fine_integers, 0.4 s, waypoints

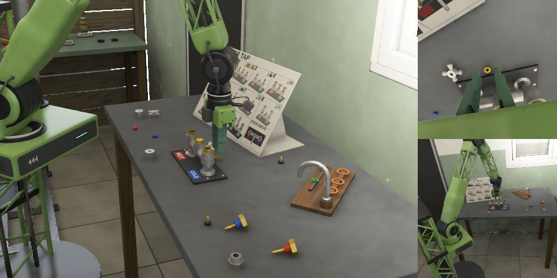R 656 158 31, 0 0 -100, 75 -67 0, 26. Base. Camera 1212 -977 616, -42 81 -40, 89 46 0
65555,15826,3054,28644,12837,33,2600,0,0,0

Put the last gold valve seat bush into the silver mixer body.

65522,15881,69,28645,12835,35,2600,15,-17,-1
